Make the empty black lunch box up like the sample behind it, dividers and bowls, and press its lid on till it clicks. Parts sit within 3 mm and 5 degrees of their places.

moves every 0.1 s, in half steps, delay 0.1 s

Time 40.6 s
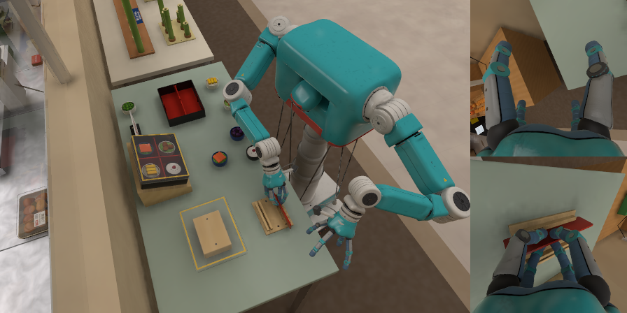C554 R532767390519584449455462419009t500489624i511500623m500512624r489500623e495723484 L563740336461581456442516580126t500573623i573500623m500427623r427500623e652720361

Rt500502499i498500499m500497499r502500499
Rt500512493i483500489m500482489r517500489
Rt500522485i471500476m500470476r529500476
Rt500527480i465500467m500464467r535500467
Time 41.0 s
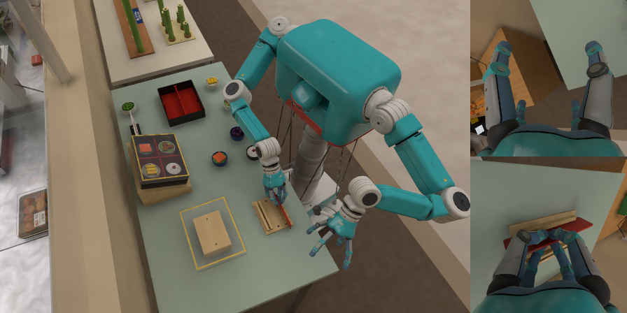C554 R532767390519584449455462419004t500491623i509500623m500509623r492500623e495723484 L563740336461581456442516580126t500573623i573500623m500427623r427500623e652720361

Rt500525481
Rm500466469r533500469
hold
hold
R500480500
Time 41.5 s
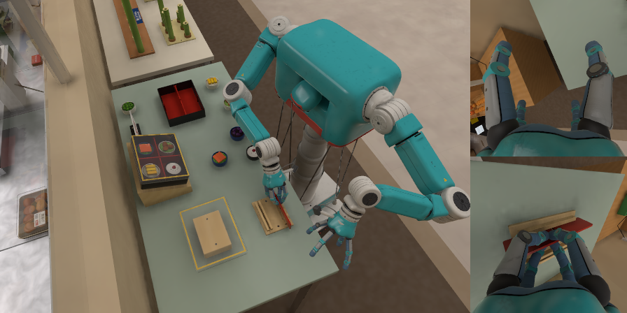C554 R533767390520584449455462419002t500492622i508500622m500508622r492500622e496723484 L563740336461581456442516580126t500573623i573500623m500427623r427500623e652720361

R499460502
R493438510500502500500
R485426524500506500500
R467442549500512500500
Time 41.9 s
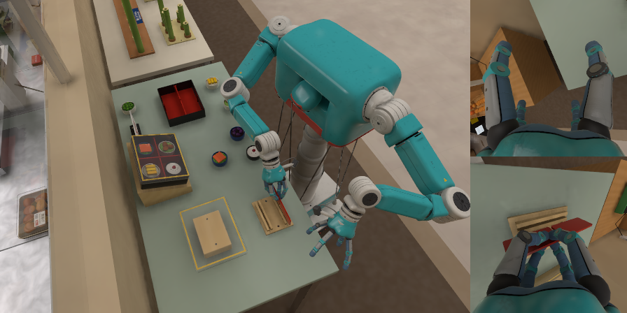C554 R531757391519584449454462420002t500492622i508500622m500508622r492500622e493719485 L563740336461581456442515580126t500573623i573500623m500427623r427500623e652720361

R449466573500516500500e435494560
R441484585500522500500
R439490589500528500500
R439494589502530501500
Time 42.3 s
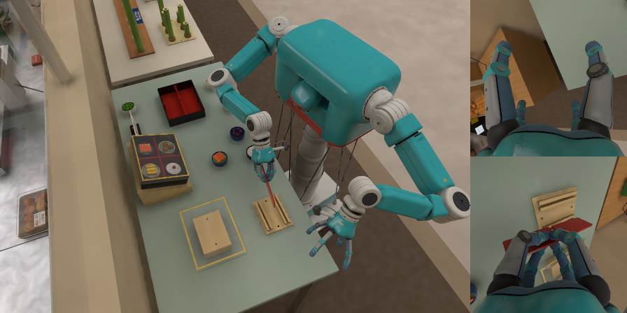C554 R520751407511584446443461428002t500492622i508500622m500508622r492500622e481718496 L563740336461581456442515580126t500573623i573500623m500427623r427500623e652720361

R440494587502528501500
R441492585500528500500
R438492586500530500500
R438494588502530501500
